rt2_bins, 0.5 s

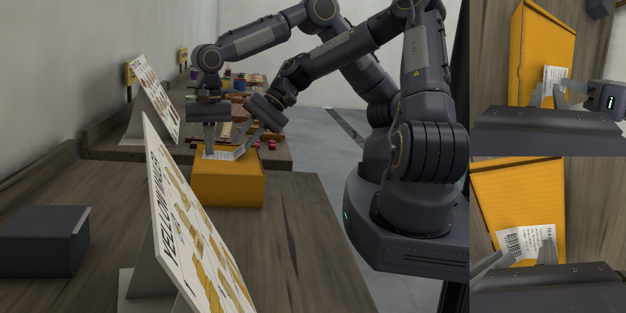R 522 -1 92, -6 3 -100, 98 21 -6, 0. L 444 -26 110, 52 38 -76, 77 17 62, 20. Base. Camera 284 1014 394, 16 -94 -29, -98 -18 5

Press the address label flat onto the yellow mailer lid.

0 128 128 128 128 128 128 255 123 125 136 127 129 126 138 128 128 128
